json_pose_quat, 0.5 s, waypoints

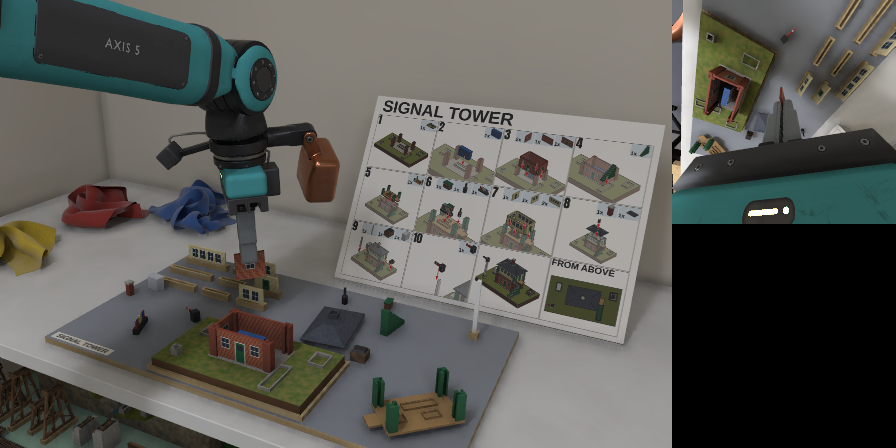R 641 -148 111, 3 -4 -100, 85 52 1, 2. Camera -62 -475 450, 89 27 -36, 29 -96 2
{"arm": {"position": [0.641, -0.148, 0.111], "rotation": [0.024, 0.488, 0.872, -0.010], "gripper": 0.002}}

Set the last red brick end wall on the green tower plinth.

{"arm": {"position": [0.543, -0.223, 0.118], "rotation": [0.060, 0.107, 0.992, -0.007], "gripper": 0.000}}
